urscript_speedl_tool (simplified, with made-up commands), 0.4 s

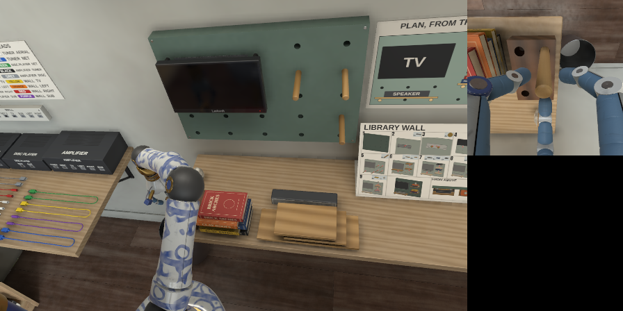R -441 1008 748, 1 100 1, -74 0 68, 39, tips 0 -28 146, 23 14 147, -24 14 146. Base. Camera 1186, -13 73 67, 98 18 0

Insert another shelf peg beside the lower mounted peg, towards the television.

speedl(in_tool([0.000, -0.001, 0.022, 0.00, 0.00, 0.00]), a=5)
rq_move(209)
set_thumb([0.000, 0.014, 0.000])
set_index([-0.014, -0.009, 0.000])
set_middle([0.012, -0.006, 0.000])
set_base([0.000, 0.000, 0.000])
